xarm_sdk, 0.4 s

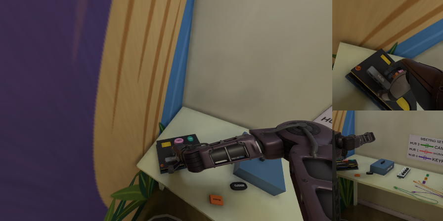R 395 45 868, 0 0 -100, 85 53 0, 40, tips 12 13 105, 20 66 106, 5 66 105, -8 33 55, -18 33 49. Base. Camera 133 24 1393, 73 21 -65, 28 -96 0
arm.set_servo_cartesian([394.5, 45.3, 867.6, -179.9, -0.1, 122.2])
arm.set_gripper_position(419)
arm.move_thumb(12.3, 13.4, 104.6)
arm.move_index(20.2, 65.7, 105.7)
arm.move_middle(5.5, 65.7, 105.3)
arm.move_ring(-8.0, 33.5, 54.9)
arm.move_little(-17.5, 32.9, 48.8)
base.move(0.0, 0.0, 0.0)

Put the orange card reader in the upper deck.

arm.set_servo_cartesian([356.5, -34.0, 873.2, -180.0, -0.1, 148.7])
arm.set_gripper_position(725)
arm.move_thumb(12.7, -1.6, 104.3)
arm.move_index(20.1, 79.9, 105.3)
arm.move_middle(5.4, 79.9, 105.0)
arm.move_ring(-8.1, 33.3, 55.6)
arm.move_little(-17.3, 32.6, 49.4)
base.move(0.1, 0.0, 0.0)
